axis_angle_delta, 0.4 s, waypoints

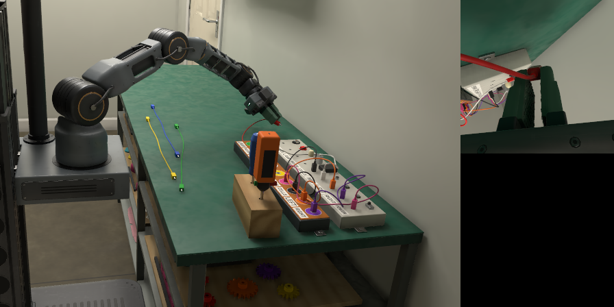R 691 170 75, 53 -59 -61, 84 48 25, 11. Base. Camera 42 -1372 576, 29 89 -36, 96 -28 8

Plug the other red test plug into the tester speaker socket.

position: -0.7 -3.1 2.0; rotation: 0.77 -0.29 -0.57 30.4; gripper: 0.0
base: 0.0 0.0 0.0
